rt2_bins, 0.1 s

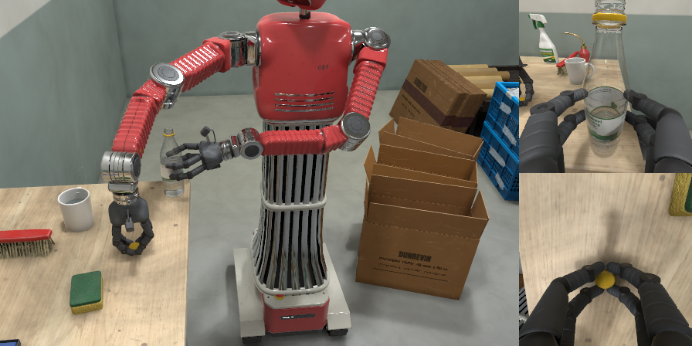R 630 -531 15, 0 0 -100, 19 -98 0, 0, tips 19 -8 145, 18 9 145, -18 9 145, -18 -10 145. L 373 -442 99, 5 -97 -22, -100 -5 0, 50, tips 18 33 146, 18 -33 146, -18 -34 146, -18 34 146. Camera 1549 -323 790, -84 10 -53, 11 99 1

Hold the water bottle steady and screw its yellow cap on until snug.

0 128 128 129 128 128 128 255 128 128 128 128 128 128 128 128 128 128 128 128 128 128 128 128 128 128 184 128 128 128 128 128 128 128 128 128 128 128 128
